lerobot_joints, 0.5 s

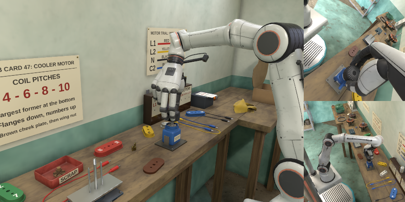R joints 38 15 83 -17 122 -167, 476 -230 134, 0 -11 -99, 7 99 -11, 49, tips 21 31 176, 34 101 178, 8 101 178, -15 60 80, -31 59 72. Torso joints 307. Camera 267 637 448, 31 -91 -29, -94 -33 2
{"j1.pos": 38.0, "j2.pos": 15.1, "j3.pos": 83.0, "j4.pos": -16.9, "j5.pos": 122.5, "j6.pos": -166.6, "grip.pos": 36, "thumb_x.pos": 20.9, "thumb_y.pos": 31.1, "thumb_z.pos": 176.3, "index_x.pos": 33.8, "index_y.pos": 101.1, "index_z.pos": 178.0, "middle_x.pos": 8.3, "middle_y.pos": 101.5, "middle_z.pos": 177.8, "ring_x.pos": -14.5, "ring_y.pos": 59.8, "ring_z.pos": 79.7, "little_x.pos": -31.2, "little_y.pos": 59.4, "little_z.pos": 72.4, "t1.pos": 306.5}

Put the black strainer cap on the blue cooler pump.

{"j1.pos": 38.1, "j2.pos": 15.4, "j3.pos": 83.7, "j4.pos": -16.2, "j5.pos": 121.5, "j6.pos": -166.4, "grip.pos": 25, "thumb_x.pos": 25.4, "thumb_y.pos": 73.3, "thumb_z.pos": 162.3, "index_x.pos": 30.8, "index_y.pos": 78.3, "index_z.pos": 172.0, "middle_x.pos": 7.9, "middle_y.pos": 79.7, "middle_z.pos": 169.9, "ring_x.pos": -14.8, "ring_y.pos": 60.3, "ring_z.pos": 79.4, "little_x.pos": -30.4, "little_y.pos": 58.8, "little_z.pos": 72.1, "t1.pos": 306.5}
